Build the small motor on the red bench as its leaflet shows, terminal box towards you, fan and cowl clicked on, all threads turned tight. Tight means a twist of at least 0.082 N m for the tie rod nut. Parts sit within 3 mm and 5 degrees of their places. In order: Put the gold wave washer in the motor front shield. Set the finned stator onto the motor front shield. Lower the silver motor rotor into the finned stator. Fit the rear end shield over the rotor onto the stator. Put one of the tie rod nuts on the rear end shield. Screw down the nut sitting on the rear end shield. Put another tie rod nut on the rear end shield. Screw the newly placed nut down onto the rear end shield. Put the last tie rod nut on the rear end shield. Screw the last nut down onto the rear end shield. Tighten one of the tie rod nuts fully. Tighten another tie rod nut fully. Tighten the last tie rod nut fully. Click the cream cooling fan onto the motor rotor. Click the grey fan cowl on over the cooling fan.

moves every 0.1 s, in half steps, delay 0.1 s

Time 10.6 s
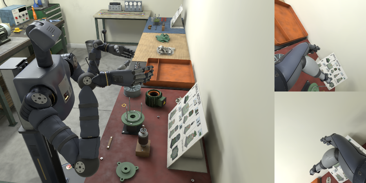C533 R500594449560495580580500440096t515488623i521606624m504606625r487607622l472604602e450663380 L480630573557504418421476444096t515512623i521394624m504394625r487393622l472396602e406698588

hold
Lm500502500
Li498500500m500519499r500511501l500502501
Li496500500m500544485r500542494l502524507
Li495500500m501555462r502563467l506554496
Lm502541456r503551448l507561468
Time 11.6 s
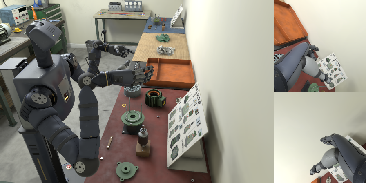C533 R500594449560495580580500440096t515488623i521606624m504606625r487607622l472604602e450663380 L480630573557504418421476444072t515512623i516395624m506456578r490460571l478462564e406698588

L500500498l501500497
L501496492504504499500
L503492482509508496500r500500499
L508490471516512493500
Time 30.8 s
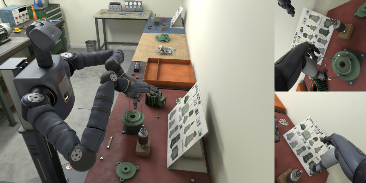C533 R509640451534594506588466534096t515488623i521606624m504606625r487607622l472604602e451645373 L492666495522595521424503565052t517494623i517407625m505446608r490459593l480464576e465638580

Lt498511499i504492499m500464509r499448517l492440518
Lt498505499m500482500r501471500l495458497
Li500499500r501490498l501484494
Lm500495499l501493496
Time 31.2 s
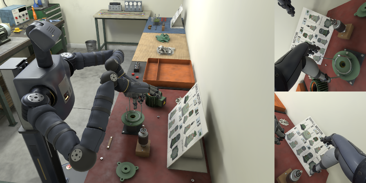C533 R509640451534594506588466534096t515488623i521606624m504606625r487607622l472604602e451645373 L492666495522595521424503565096t515511623i521394624m504396626r487397622l471400605e465638580

L501498504500498500500t500491501i500504501m500503499r500504500l501502501
L508494522498492502500t500483501i500512501m500512499r500512500l500507503
L518490544496484501500i500515501m500512500r500512500l500507504
L528488566495470503500t500488500i500512500m500513500r500512500l500505503
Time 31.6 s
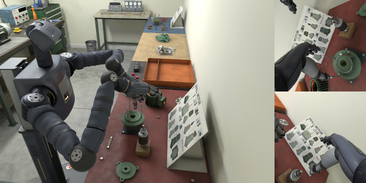C533 R509640451534594506588466534096t515488623i521606624m504606625r487607622l472604602e451645373 L493666498520596521421503562082t515500624i521403626m504402625r487403622l472402606e464638581

L534486578493458505500t500487500i500511500m500513500r500512500l500509503
L534486576491448504500t500492500i500512500m500512500r500512500
L532488569489444504500t500496500i500501500m500500501r500505500l500508502
L529490562487442504500t501483498i500506500m500502500r500504500l500507500
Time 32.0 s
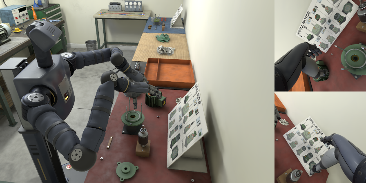C533 R509640451534594506588466534096t515488623i521606624m504606625r487607622l472604602e451645373 L500663514511597520406503533055t515487624i521418626m504417625r487417622l472412609e459638589

L524492555487442502500t500498500i500503500m500504500r500503500l500504500e495496507
Re497494495 L521494551488442500500m500505500l500504500e497488506
L520496546488442498500m500505500r500502500e497474506
L520500545488442498500e497456507
